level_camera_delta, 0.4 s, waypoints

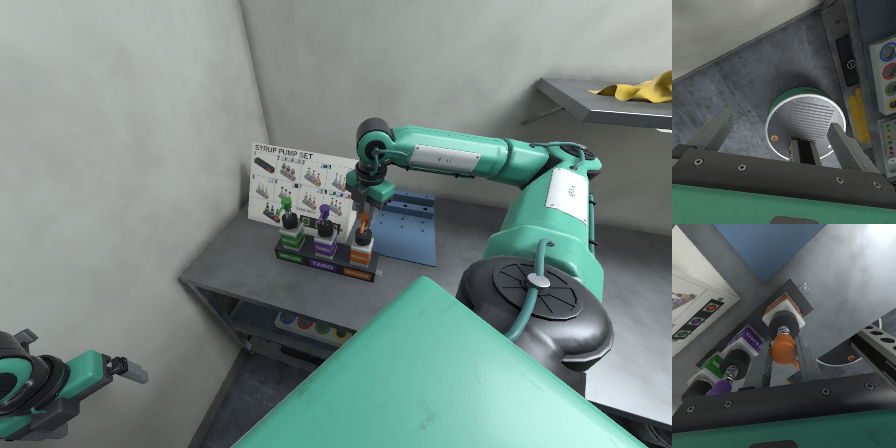R 79 402 436, 1 100 0, 69 -1 -72, 28. L -423 516 66, 0 100 0, 77 0 64, 110. Base. Head -40 44. Camera 635, 0 70 72, 100 0 0

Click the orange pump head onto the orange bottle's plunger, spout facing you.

R501498500500500500517 L500500500 B500500500
